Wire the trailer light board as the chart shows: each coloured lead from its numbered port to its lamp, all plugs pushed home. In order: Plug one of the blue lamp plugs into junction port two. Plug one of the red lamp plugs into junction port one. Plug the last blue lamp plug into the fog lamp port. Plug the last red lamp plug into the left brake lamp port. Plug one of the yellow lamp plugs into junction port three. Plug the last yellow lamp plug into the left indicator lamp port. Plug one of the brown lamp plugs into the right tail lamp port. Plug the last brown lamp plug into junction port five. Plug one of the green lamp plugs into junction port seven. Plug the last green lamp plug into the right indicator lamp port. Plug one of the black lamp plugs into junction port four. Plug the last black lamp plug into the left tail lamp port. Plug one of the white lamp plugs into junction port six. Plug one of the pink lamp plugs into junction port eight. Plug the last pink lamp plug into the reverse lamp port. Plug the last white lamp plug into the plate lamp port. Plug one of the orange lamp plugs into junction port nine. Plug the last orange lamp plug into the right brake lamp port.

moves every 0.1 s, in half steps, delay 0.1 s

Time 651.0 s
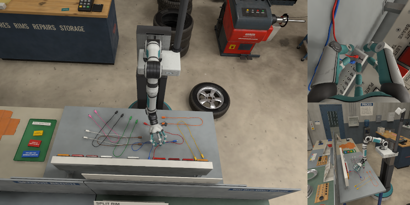C557 R528861398533558426465434433050t500467646i531490646m520527646r481526646l468490647e507723455

R521494509504462502500
R519494507504462502500
R521494506503462503500
R522496505503464503500
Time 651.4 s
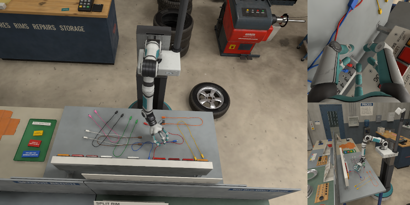C557 R533860400551561439487436425050t500467646i531490646m520527646r481526646l468490647e502722456

R523496502504464502500
R521496503504464502500
R522496505503464503500
R524498503501462504500
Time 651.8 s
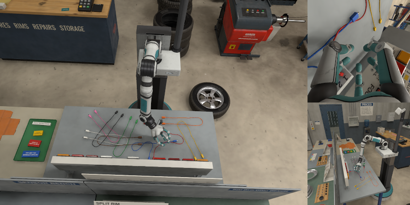C557 R539860401564563457510437423050t500467646i531490646m520527646r481526646l468490647e501722456

R524500503503462503500
R525500505503464503500
R525500505501464504500
R525502505501464504500
